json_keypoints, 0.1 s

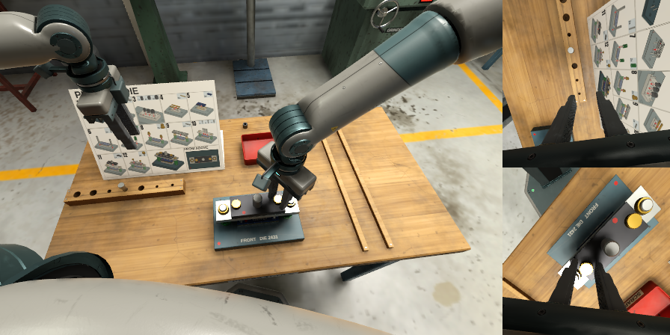R 401 0 141, 0 0 -100, 60 80 0, 31. L 451 400 236, 0 0 -100, 95 31 0, 38. Base. Head 12 56. Camera 125 17 690, 55 11 -83, 20 -98 0
{"right": {"points": [401.3, -0.3, 261.4, 385.3, -20.7, 141.4, 416.3, 20.4, 141.3]}, "left": {"points": [451.5, 400.0, 356.5, 478.8, 409.3, 236.5, 424.1, 391.5, 236.5]}, "base": [0.0, 0.0, 0.000], "head": [0.201, 0.977]}

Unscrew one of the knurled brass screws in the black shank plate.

{"right": {"points": [400.9, -0.4, 261.6, 384.5, -20.0, 141.6, 417.7, 19.4, 141.7]}, "left": {"points": [451.5, 400.2, 356.6, 478.8, 409.5, 236.6, 424.1, 391.7, 236.6]}, "base": [-0.1, 0.0, 0.000]}
